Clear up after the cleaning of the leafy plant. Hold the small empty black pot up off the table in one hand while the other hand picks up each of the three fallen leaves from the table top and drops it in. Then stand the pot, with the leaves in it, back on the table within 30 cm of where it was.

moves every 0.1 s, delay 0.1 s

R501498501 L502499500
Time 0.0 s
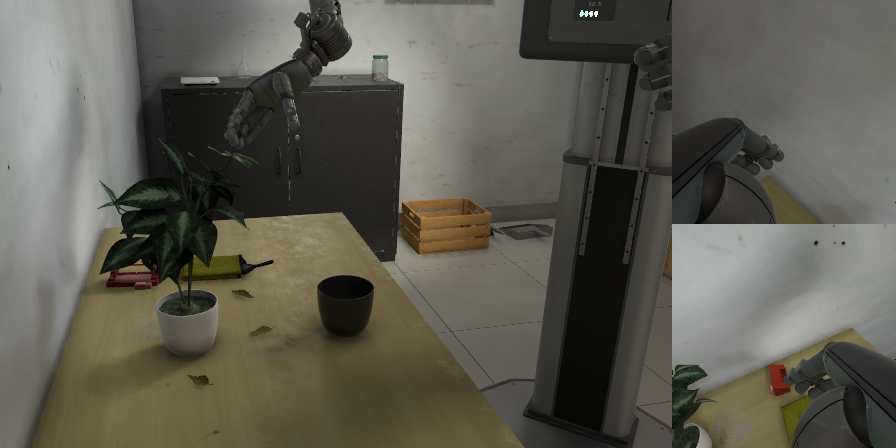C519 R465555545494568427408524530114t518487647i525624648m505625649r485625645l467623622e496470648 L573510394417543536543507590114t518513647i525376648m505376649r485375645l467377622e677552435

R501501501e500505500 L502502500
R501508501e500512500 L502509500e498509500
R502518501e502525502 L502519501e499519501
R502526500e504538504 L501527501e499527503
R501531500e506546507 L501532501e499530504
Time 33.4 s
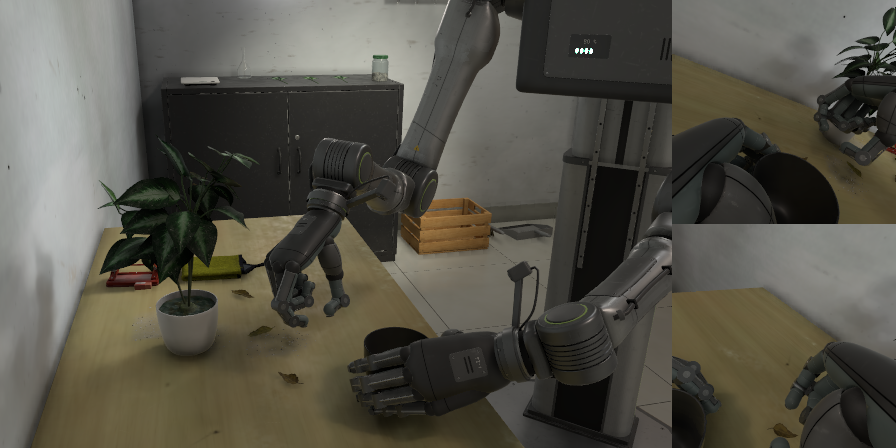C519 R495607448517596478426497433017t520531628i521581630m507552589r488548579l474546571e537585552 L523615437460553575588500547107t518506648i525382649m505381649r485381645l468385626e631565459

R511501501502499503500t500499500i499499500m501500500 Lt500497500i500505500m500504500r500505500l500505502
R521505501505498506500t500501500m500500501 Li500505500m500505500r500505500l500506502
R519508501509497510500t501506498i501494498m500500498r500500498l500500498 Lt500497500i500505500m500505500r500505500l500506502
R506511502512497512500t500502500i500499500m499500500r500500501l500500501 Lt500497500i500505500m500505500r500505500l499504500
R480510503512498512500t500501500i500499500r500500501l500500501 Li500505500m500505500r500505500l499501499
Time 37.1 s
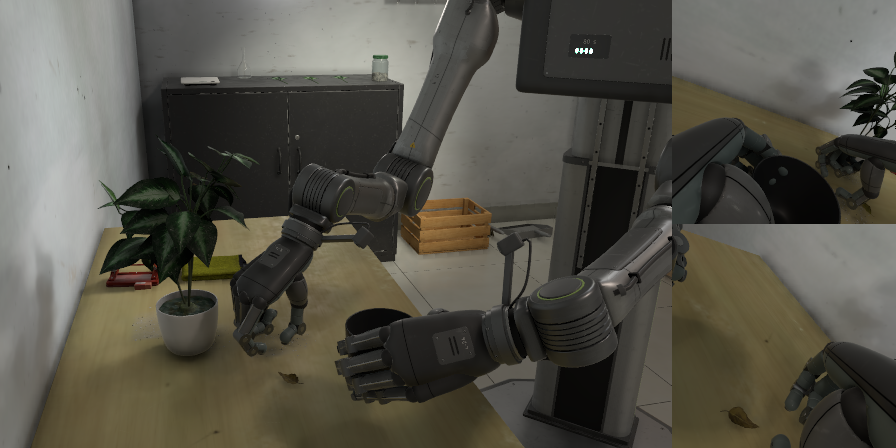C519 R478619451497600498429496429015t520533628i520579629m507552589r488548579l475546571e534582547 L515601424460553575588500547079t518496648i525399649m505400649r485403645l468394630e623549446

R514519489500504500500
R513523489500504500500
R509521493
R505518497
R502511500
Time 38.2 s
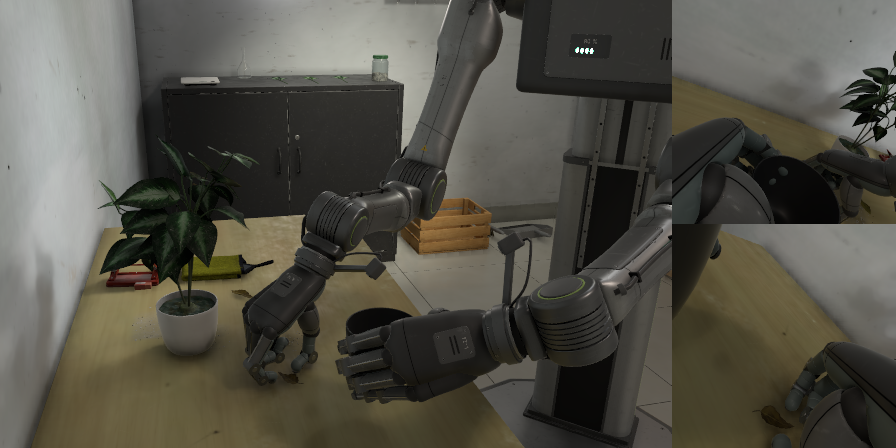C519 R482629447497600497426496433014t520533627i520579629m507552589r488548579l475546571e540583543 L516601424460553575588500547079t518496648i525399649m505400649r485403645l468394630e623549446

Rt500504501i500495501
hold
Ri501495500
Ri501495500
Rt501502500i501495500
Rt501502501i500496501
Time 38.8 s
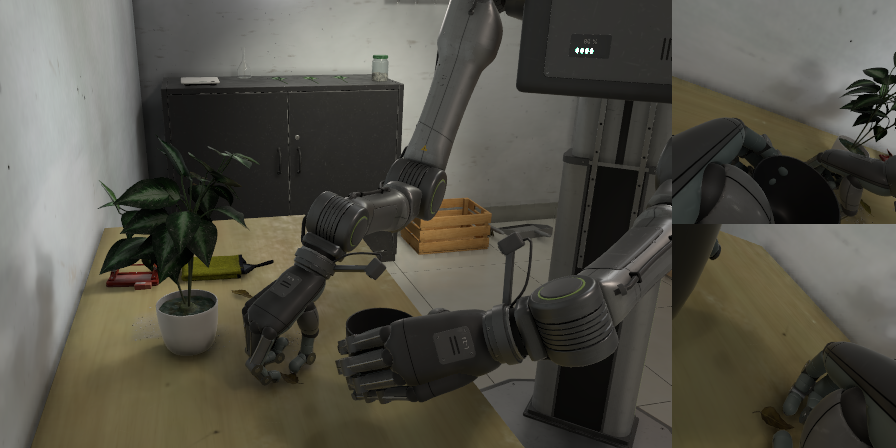C519 R482629446497600497426496433007t520537627i522572629m507551589r488548579l475546571e540583543 L516601424460553575588500547079t518496648i525399649m505400649r485403645l468394630e623549446

Rt501503501i500496501
Ri500496501
Rt500503501i500496501
Rt500504501i500496501
Ri500496501
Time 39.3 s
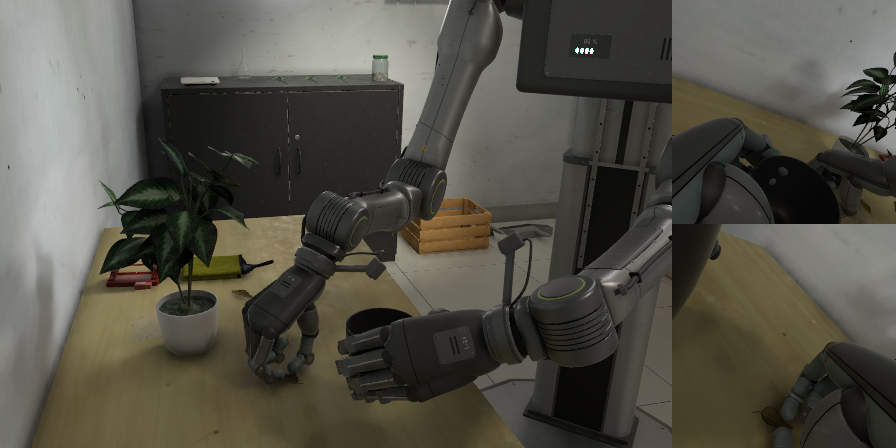C519 R482629446497600497426496433000t521541628i522566629m507551589r488548579l475546571e540583543 L516601424460553575588500547079t518496648i525399649m505400649r485403645l468394630e623549446

Rt500504500i500496500
Rt500504500
Rt501500500i500499500
Rm500500498r500500498l500500498
Rm500500497r500500497
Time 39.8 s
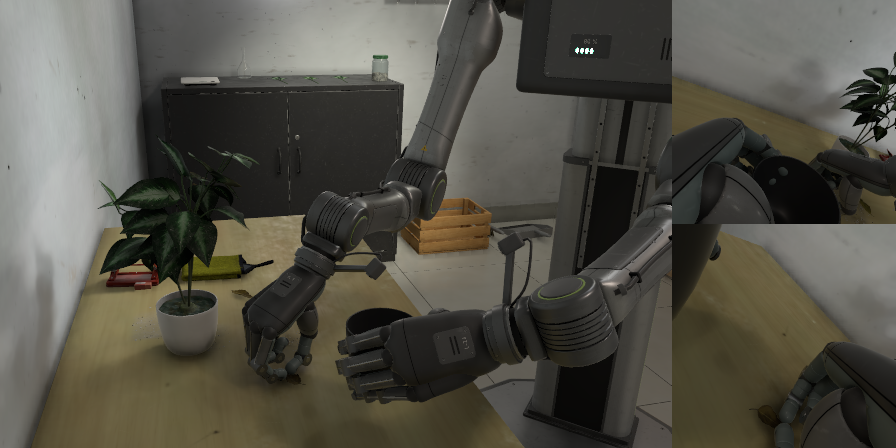C519 R482629446497600497426496433000t520544628i522563629m507551589r488548579l475546571e540583543 L516601424460553575588500547079t518496648i525399649m505400649r485403645l468394630e623549446

Rm500500497l501501497
Rm500500497r500501498
hold
hold
R502494501
R502483500
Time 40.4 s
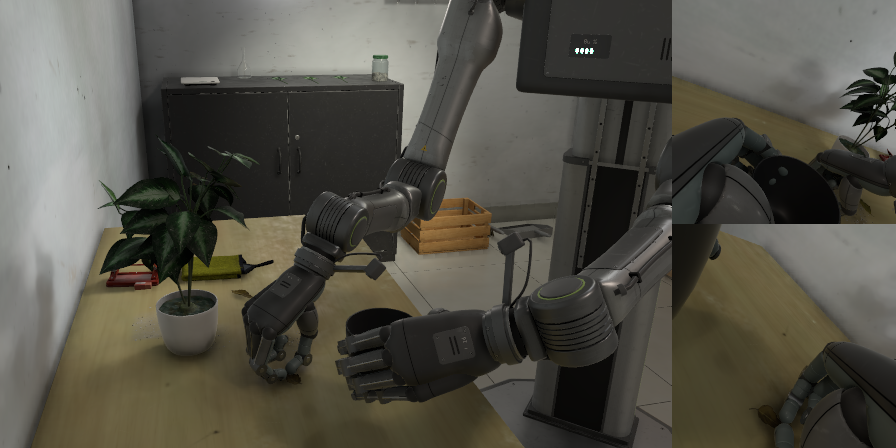C519 R482629446497600497426496433000t521543627i522563629m508552584r488548575l475547568e540583543 L516601424460553575588500547079t518496648i525399649m505400649r485403645l468394630e623549446

R507467495498499498500
R513453489494498496500t499502500i500499500r500500499
R524449480489496492500
R533451473484494489500
R540453469482492487500i500498499
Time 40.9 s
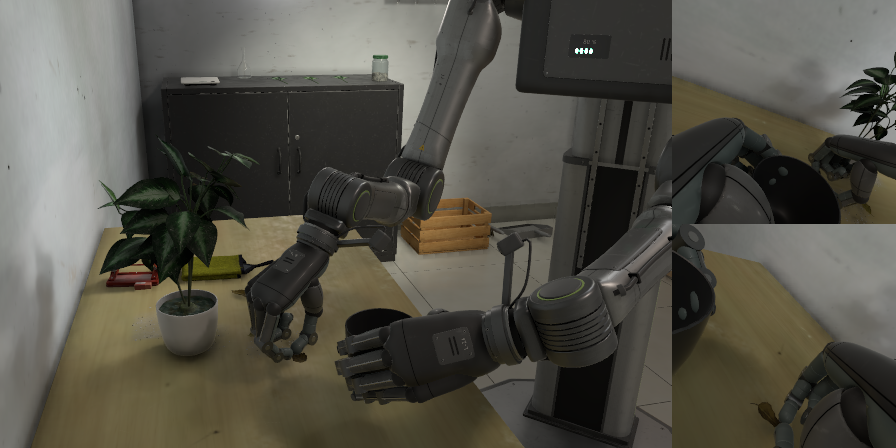C519 R487615442503599490427495432000t520544628i522563630m508551584r488548575l475547567e539582542 L515601424460553575588500547079t518496648i525399649m505400649r485403645l468394630e623549446

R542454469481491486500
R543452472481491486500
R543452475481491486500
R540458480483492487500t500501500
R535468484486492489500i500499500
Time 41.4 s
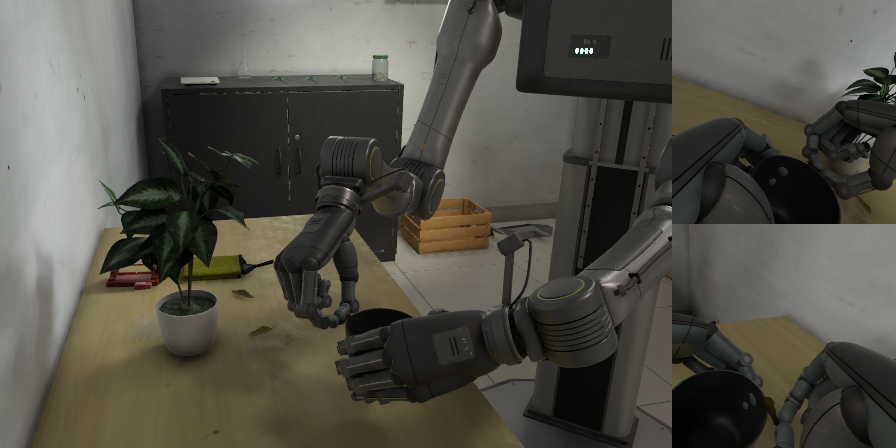C519 R505595429523591466434489425000t520544628i523562629m508551584r488548575l475547567e539582541 L515601423460553575588500547079t518496648i525400649m505400649r485403645l468394630e623549446

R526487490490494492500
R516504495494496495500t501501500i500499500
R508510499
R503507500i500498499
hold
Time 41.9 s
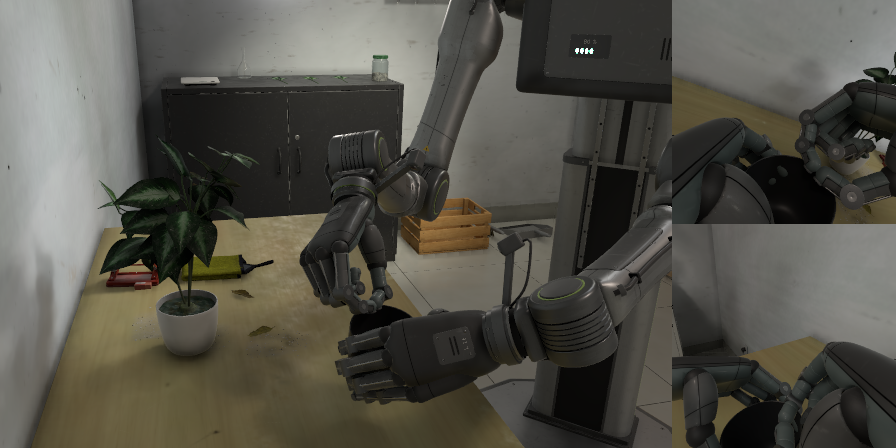C519 R513592425534584459438487422000t521545628i523561630m508551584r488548575l475547567e541583542 L515601423460553575588500547078t517496648i525400649m505400649r485403645l468394630e623549446

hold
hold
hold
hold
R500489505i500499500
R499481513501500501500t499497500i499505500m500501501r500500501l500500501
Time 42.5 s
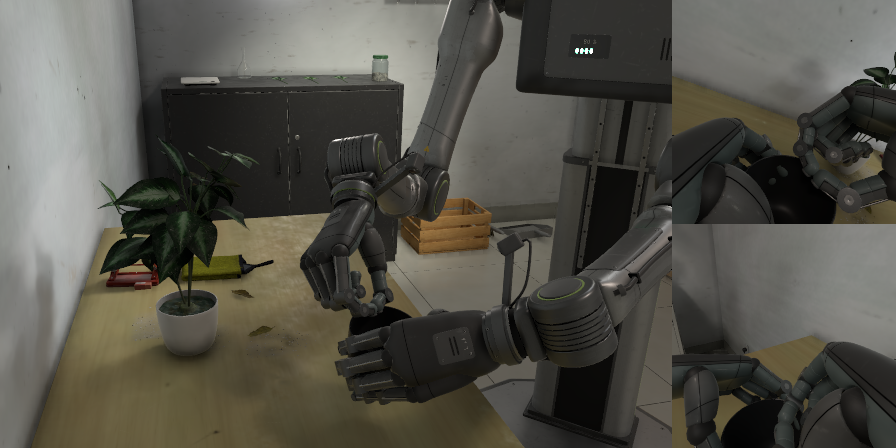C519 R513592425534584459438487422000t521545628i523561629m508551584r488548575l475547567e541583542 L515601424460553575588500547078t517496648i525400649m505399649r485403645l468394630e623549446

R495483530502501503500t499491500i498513500m500500503r500500502l500500502
R492494548503502504500t500488502i498517500r500500502
R488507560504502505500t500491500m500500503r500500503l500500502
R484514565505502506500
R480518564506501506500l500499501
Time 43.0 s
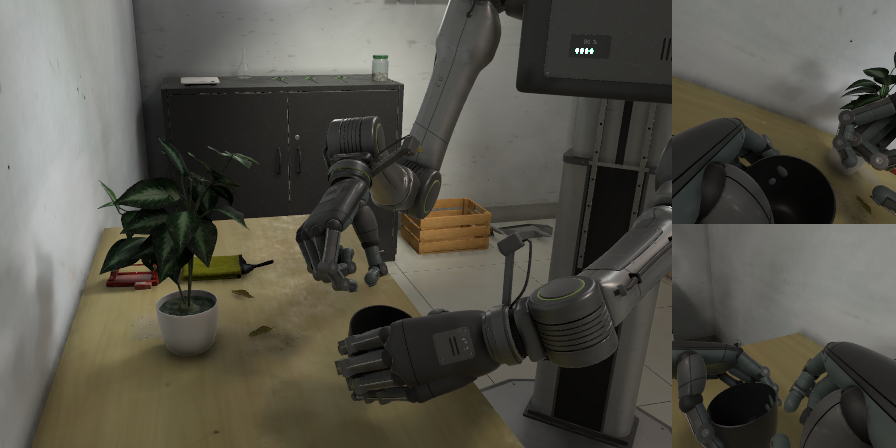C519 R509590444528588461437486423014t520534628i521579630m508552588r489548578l475547570e538586556 L515601424460553575588500547078t517496648i525400649m505400649r485404645l468394630e623549446

R475520562507501506500
R471521560507500506500
R469520559507500507500 Lt501490501r500503500
R467519559507500507500
R466518558508500507500
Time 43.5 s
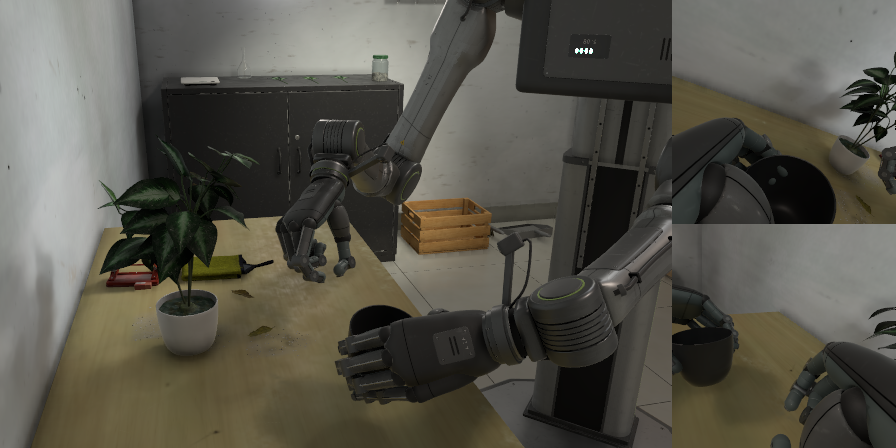C519 R496599469519593469438488423014t520533628i521579630m508552588r489548579l474546571e529584581 L515601424460553575588500547078t518496648i525400649m505400649r485404645l468394630e623549446

R465516558508500507500
R465515558508500507500
R464514559508500507500
R463512558509499507500
R461511556509498507500
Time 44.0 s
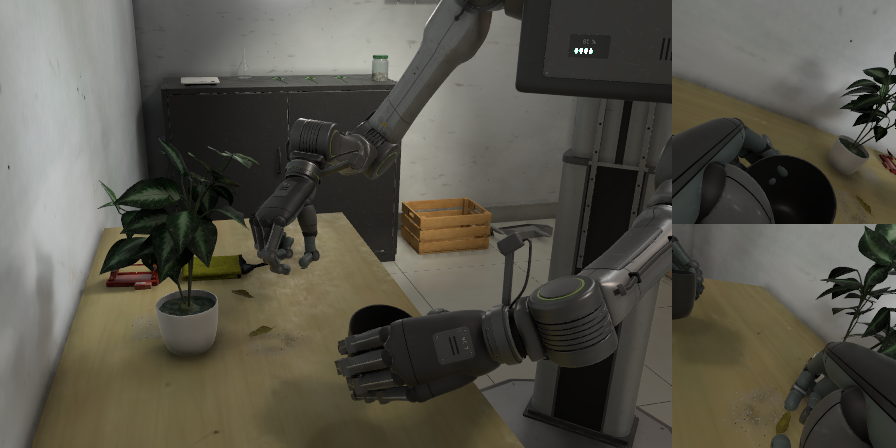C519 R481606493510598480439491421014t520533628i521579630m508552588r489548579l474546571e519574604 L516601424460553575588500547078t518496648i525400649m505400649r485404645l468394630e623549446

R459510554509498507500
R454511549509498507500
R451511542509498507500
R452514532508498506500
R457517524507499505500
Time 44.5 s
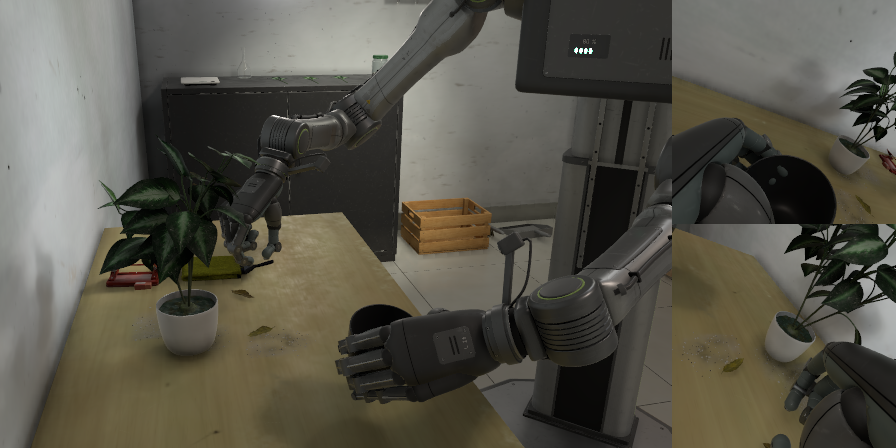C519 R461611513502600493442495418014t520533628i521579630m508552588r489548579l474546571e510561617 L516601424460553575588500547078t518496648i525400649m505400649r485404645l468394630e623549446

R470520516
R483520509502500503500
R494515504501500502500
Lt499489500
hold
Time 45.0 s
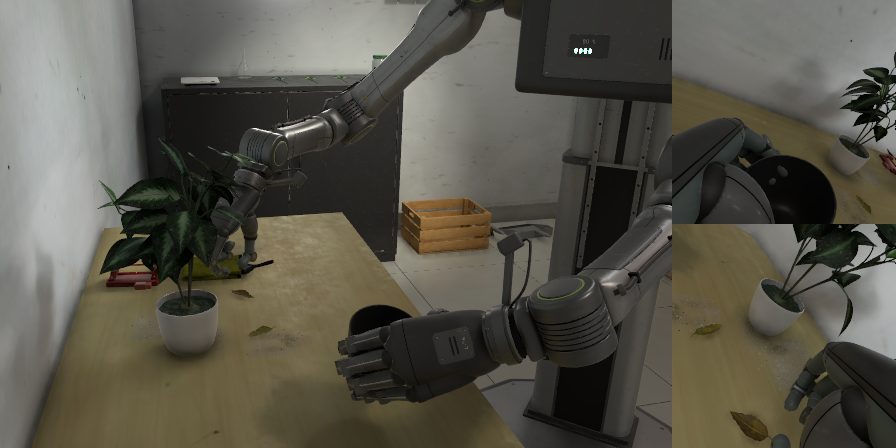C519 R453619517498600497443497418014t520533628i521579630m508552588r489548579l474546571e509562615 L516601424460553575588500547078t518496648i525400649m505400649r485404645l468394630e623549446

hold
hold
hold
hold
R509504495
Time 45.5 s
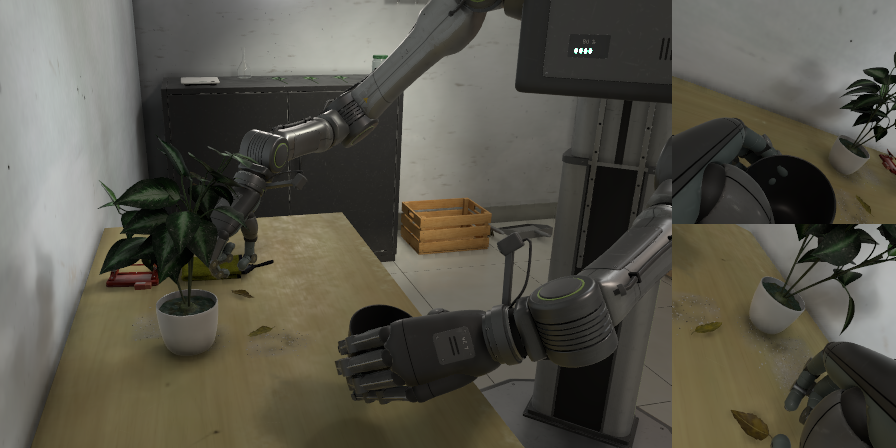C519 R453619517498600497443497418014t520533628i521579630m508552588r489548579l474546571e509562615 L516601424460553575588500547078t518495648i525400649m505400649r485404645l468394630e623549446

R516511490500499500500
R521518486
R521522486500499501500
R515522490
R509519495
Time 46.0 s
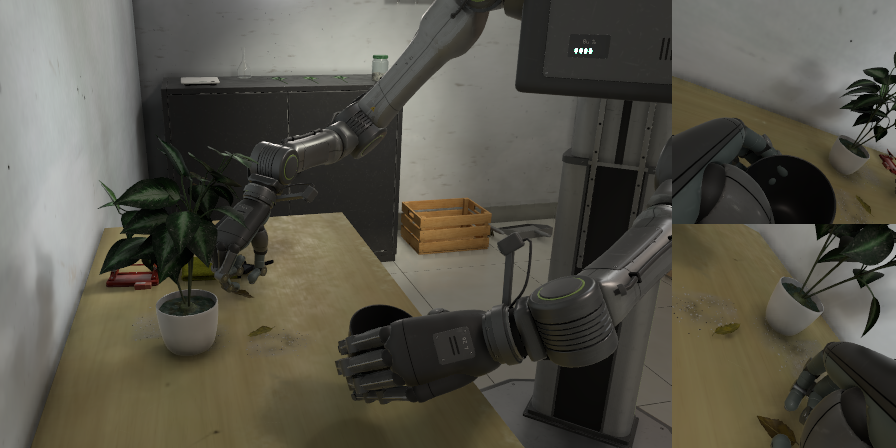C519 R459626512498600497444496417014t520533628i521579630m508552588r489548579l474546571e516569610 L516601424460553575588500547078t518495648i525400649m505400649r485404645l468394630e623549446

R504512499
R502506500
hold
Rt501499501
hold
Rt501499502
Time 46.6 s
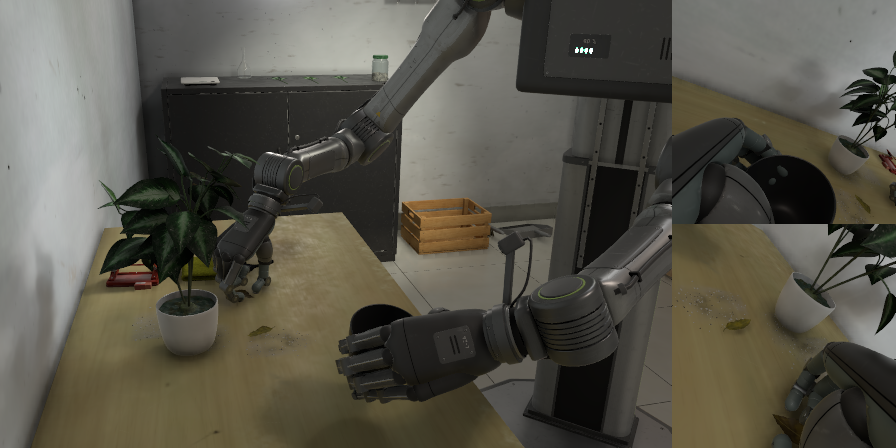C519 R460629512497600497444496417014t520533627i521579629m508552588r489548579l474546571e518571609 L516601424460553575588500547078t518495648i525400649m505400649r485404645l468394630e623549446

Rt501502501i500497501
Rt501504501i501496501
Ri501495501
Ri500495501 Lt498490501
Rt500502501i500495501
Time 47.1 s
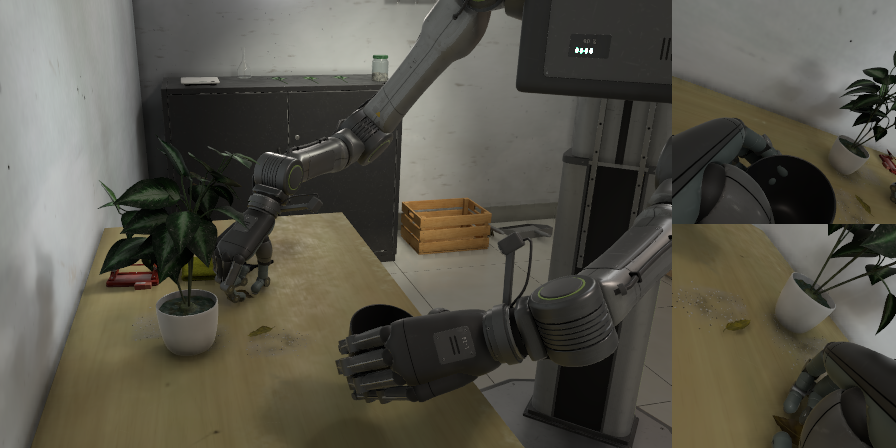C519 R460629512497600497444496417009t520536627i521575629m508552588r489548579l474546571e517571609 L516601424460553575588500547078t518495648i525400649m505400649r485404645l468394630e623549446

Ri500495501
Rt500502500i500495500
Rt500503500i500495500
Ri500495501
Rt500503501i500496501
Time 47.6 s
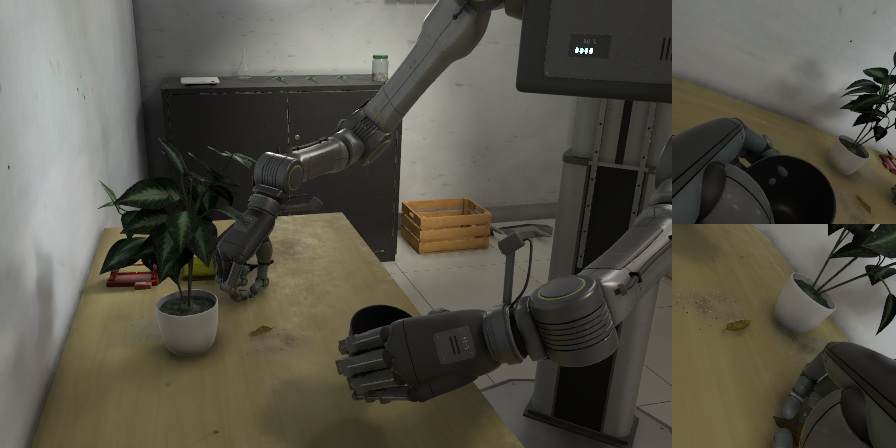C519 R460629512498600497444496417002t520540627i522567629m508552588r489548579l474546571e518571609 L516601424460553575588500547078t517496648i525400649m505399649r485404645l468394630e623549446

Rt500503501i500496501
Rt500504501i500496501
Rt501500500i500500501
Ri500500499m500500499r500500498l500500499 Lt500489500
Rt500500499m500500497r500500497l501500498
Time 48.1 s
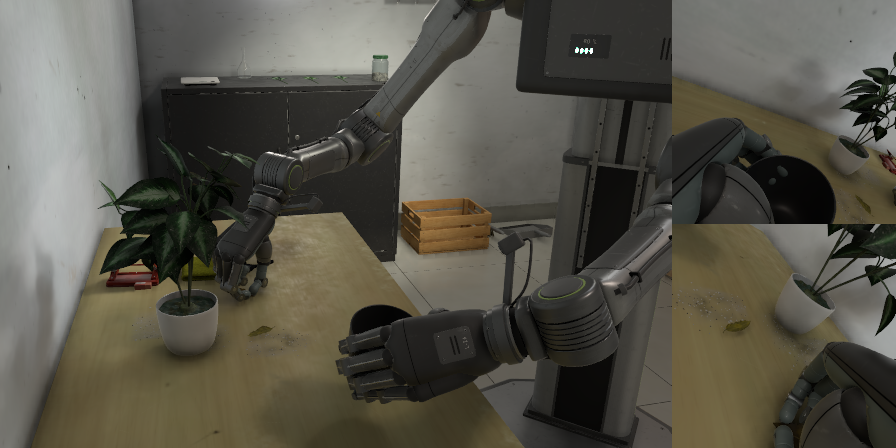C519 R460629511497600497444496417000t520542628i522564629m508552588r489548579l474546571e518571609 L516601424460553575588500547078t517496648i525400649m505399649r485404645l468394630e623549446

Rl501501497
Ri500500501m500500497r499500498
hold
hold
R501492502t500500501
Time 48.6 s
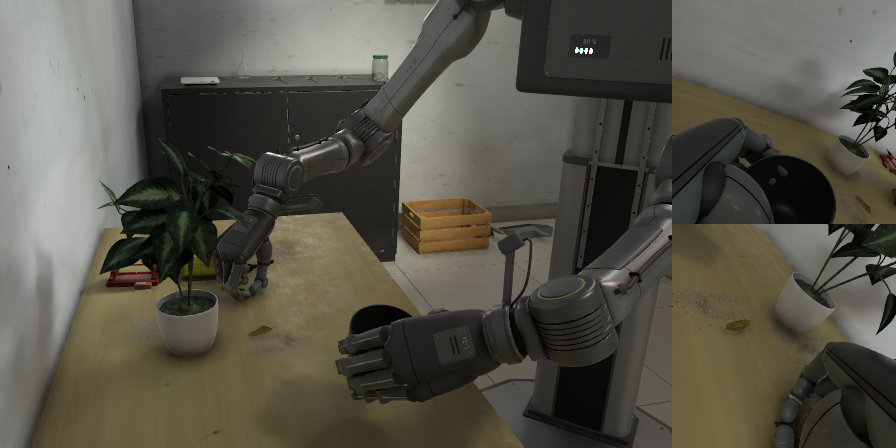C519 R460629512498600497444496417000t521542627i522564629m508552584r488548575l475547568e518571609 L516601424460553575588500547078t517495648i525400649m505399649r485404645l468394630e623549446

R502482501
R507468495500503498500m500500501
R514458486499507496500t500501500i500499500
R525460474499513493500l500500501 L503498501
R533466466498518491500r500500501
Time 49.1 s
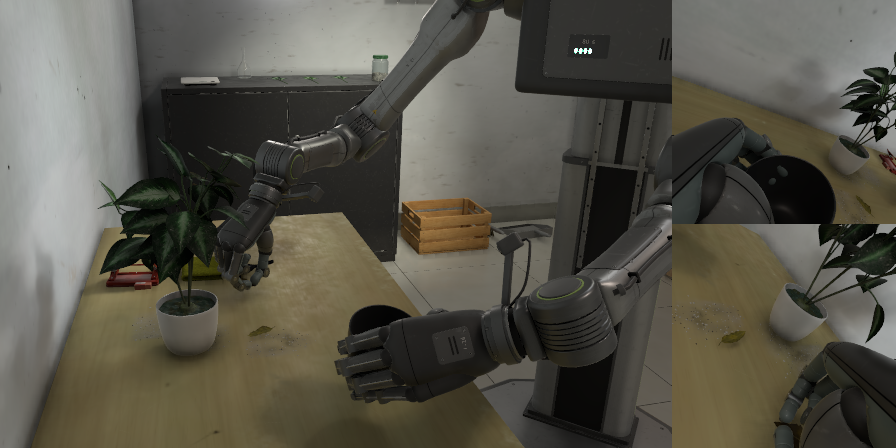C519 R462619509500600496440497420000t521542628i522564630m508552584r488548575l475547568e515569609 L515601424460553575588500547078t517495648i525400649m505399649r485404645l468394630e623549446

R539474459498521490500
R541477457498522489500m499500501
R541477456498522489500
R540477456498522489500
R539477454498522489500
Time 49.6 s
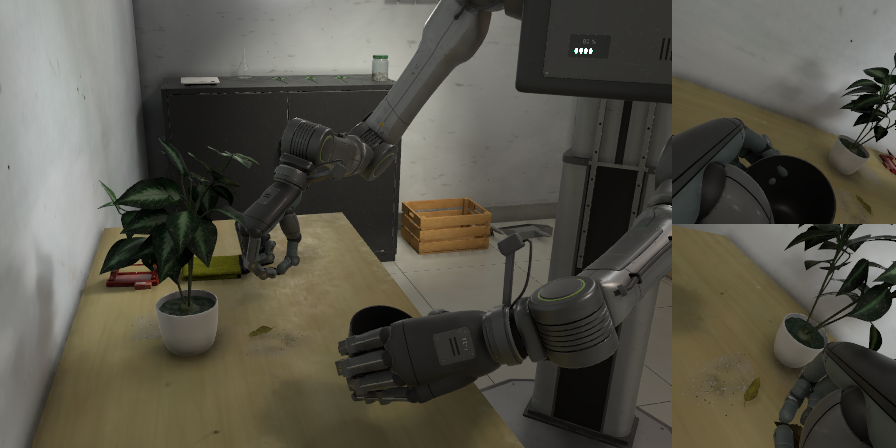C519 R478609493513599491419505441000t521542628i522564630m507552585r488548576l474547568e522579588 L516601423460553575588500547078t517495648i525400649m505399649r485404645l468394630e623549446

R538477452498522489500
R536478449499522489500
R535478448499522489500
R533478445499522489500
R531477444498522489500 Lt501490501
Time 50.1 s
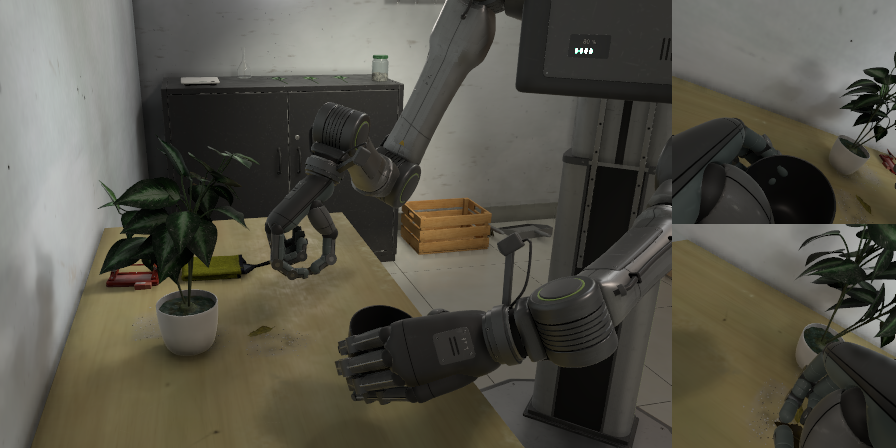C519 R493600472524595482407518469000t521542628i522564630m507552585r488548576l474547568e533584558 L516601423460553575588500547078t517495648i525400649m505399649r485404645l468394630e623549446

R529477441498522489500
R527478440498522489500
R526478438498522489500
R525478437498522489500
R524478437498521489500
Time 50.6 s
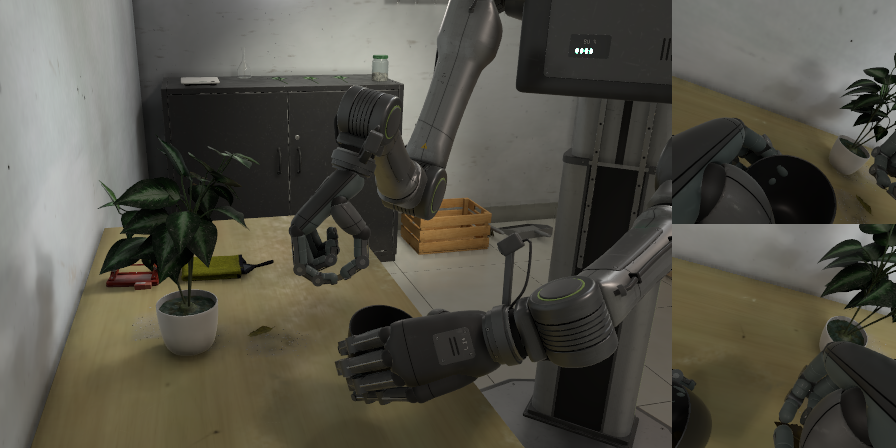C519 R505591447532590471406533499000t521542628i522564630m507552585r488548576l474547568e541578529 L516601423460553575588500547078t518496648i525400649m505399649r485404645l468394630e623549446

R523480439498520490500
R521486445498519491500
R519495454498516493500
R513506469499511495500
R507513483499506497500 Lt499490500
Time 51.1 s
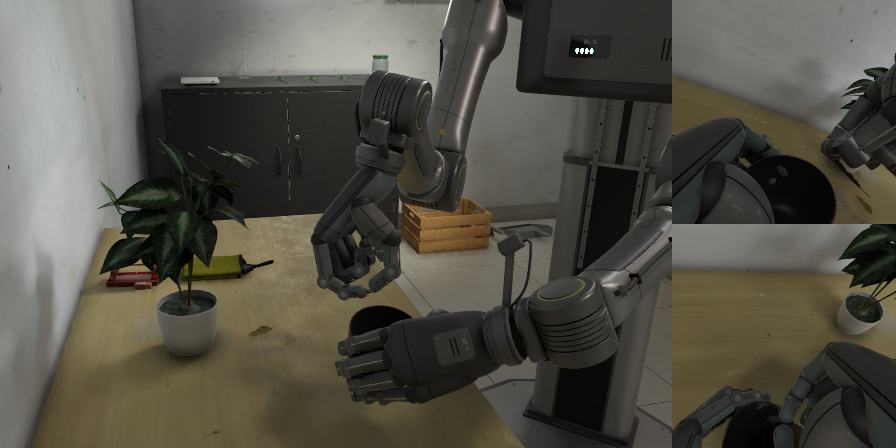C519 R514586423534585459414546522000t521542628i522564630m507552585r488548576l474547568e545568510 L516601423460553575588500547078t518496648i525400649m505399649r485404645l468394630e623549446

R503512494499503499500
hold
R501502501
hold
hold
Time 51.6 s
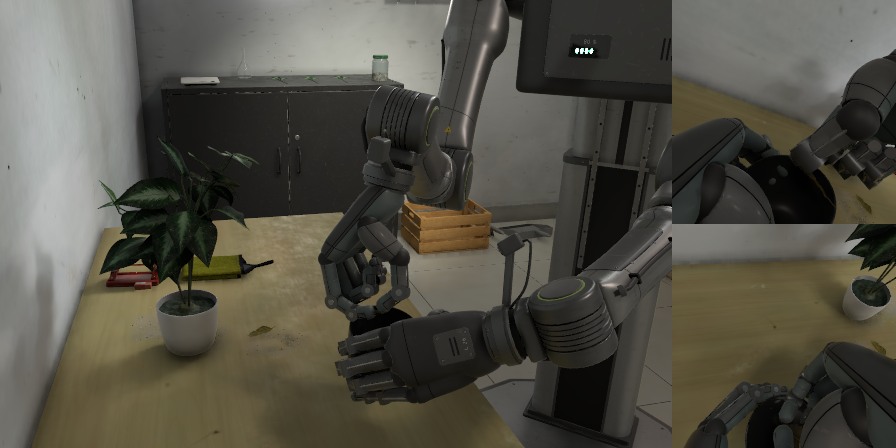C519 R514590420534584457416547526000t521542628i522564630m507552585r488548576l474547568e547568510 L516601423460553575588500547078t518496648i525400649m505400649r485404645l468394630e623549446

hold
Ri500499500
Rt500499500i500501500
hold
Rt500498500i500502500
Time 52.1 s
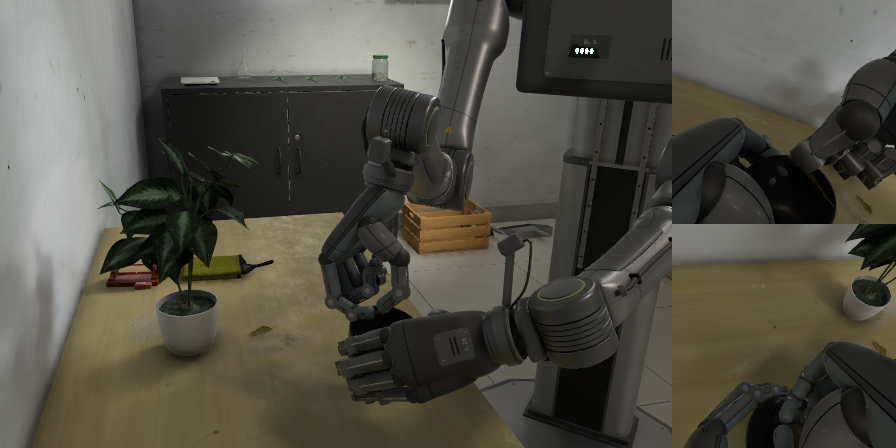C519 R515590420534584457416547525000t521542628i522564630m507552585r488548576l474547568e547568510 L516601423460553575588500547078t518496648i525400649m505400649r485404645l468394630e623549446

Rt500496500i499507500m500500501r500500501l500500501
Rt500493501i498510500m500500502r500500502
Rt500490502i498512500m500500502l500500501
Rt500494500m500500502l501499501
Rr500500501
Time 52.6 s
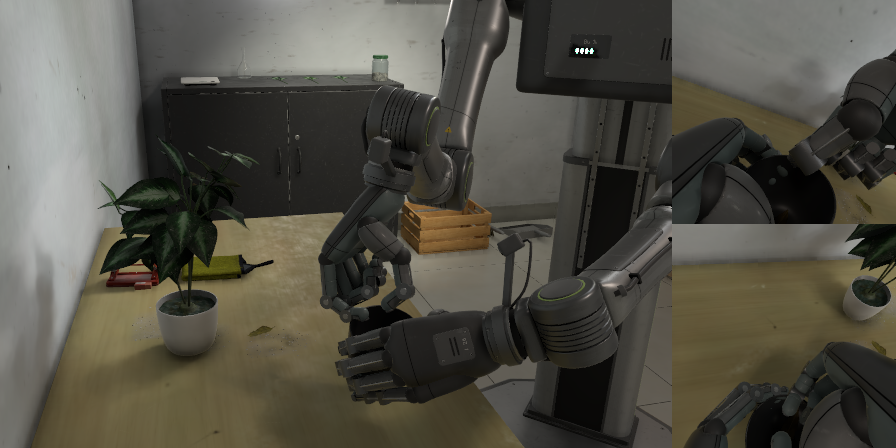C519 R515590420534584457416547525012t520534629i521575630m507552587r488548578l474547569e547568510 L516601423460553575588500547078t518496648i525400649m505400649r485404645l468394630e623549446

Rt500501499l501499501
hold
hold
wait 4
Lt498490500r501503499
R499494503
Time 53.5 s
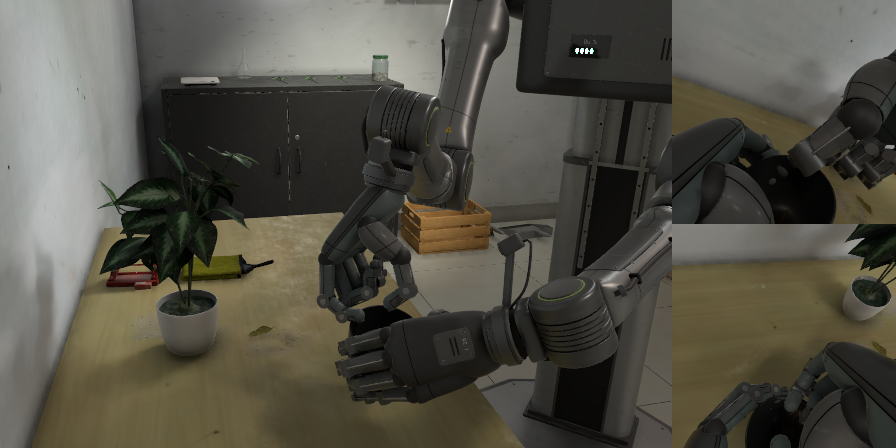C519 R514590420534584457416547525015t520533628i520579630m507552588r488548579l475546571e547568510 L516601423460553575588500547078t518496648i525400649m505400649r485404645l468394630e623549446

R495485506
R485481516
R473487529501501501500
R465502541504503502500
R462517547507506504500
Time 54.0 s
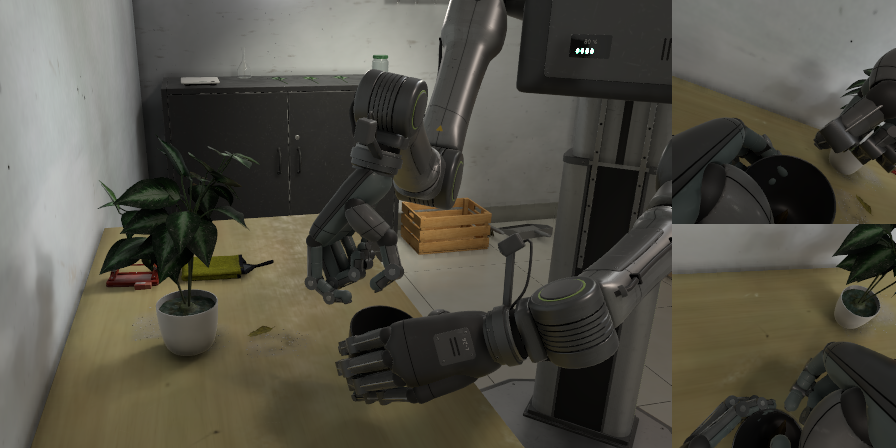C519 R507586428533585458415546527015t520533628i520579630m507552588r488548579l475546571e540569514 L516601423460553575588500547078t517496648i525401649m505400649r485404644l468394630e623549446

R465528548510508505500
R468535548512509507500
R471537549514510508500
R473537550515511509500
R475535552516511509500 Lt500490501r500502500
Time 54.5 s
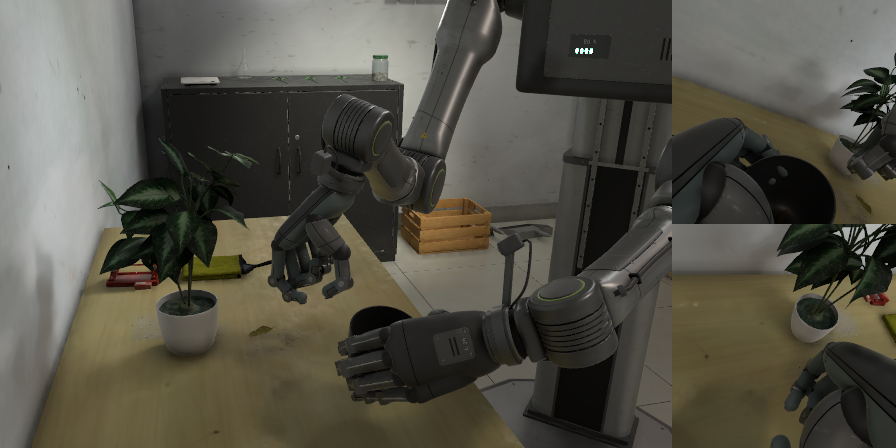C519 R492599448520593469416533544015t520533628i520579630m507552588r488548579l475546571e536575526 L516601423460553575588500547078t517496648i525400649m505400649r485404644l468394630e623549446

R476534554516510509500
R477532555516510509500
R478530556516510509500
R481526554515509509500
R484522550514508508500
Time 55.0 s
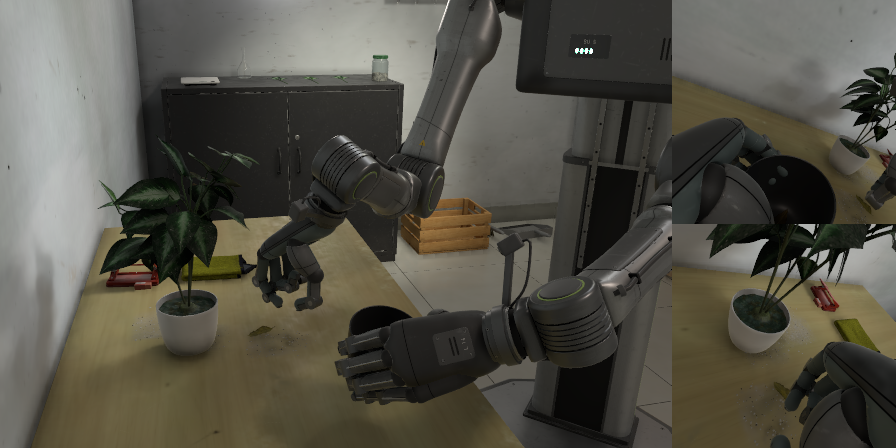C519 R482613471505599489421511561015t520533628i520579630m507552588r488548579l475546571e538580536 L515601423460553575588500547078t517496648i525400649m505399649r485404644l468394630e623549446

R488517543512506507500
R491512534510505506500
R494507524507503504500
R497503513 Lt501490500
R500500506502501501500
